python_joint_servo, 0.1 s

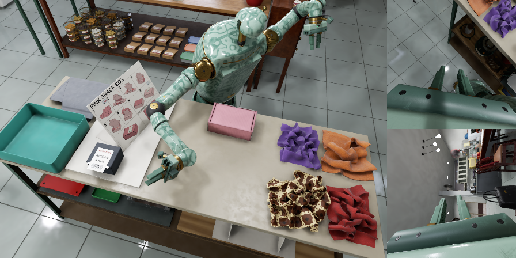R joints 61 79 -44 85 5 -101 33, 545 -751 975, 19 -93 31, -3 -32 -95, 26. L joints 91 106 -18 132 -97 117 -15, 372 371 1024, 46 -13 -88, -26 -97 1, 30. Torso joints 113. Base. Camera 1058 -894 1927, -51 35 -78, 56 83 0
right.servo_j([1.072, 1.377, -0.776, 1.491, 0.079, -1.762, 0.578])
right.gripper.move(0.026)
left.servo_j([1.586, 1.849, -0.309, 2.308, -1.699, 2.040, -0.260])
left.gripper.move(0.030)
torso.move(0.113)
base.move(0.000, 0.000, 0.000)

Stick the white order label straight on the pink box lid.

right.servo_j([1.026, 1.360, -0.705, 1.452, 0.302, -2.011, 0.729])
left.servo_j([1.584, 1.849, -0.302, 2.306, -1.699, 2.045, -0.261])
torso.move(0.112)
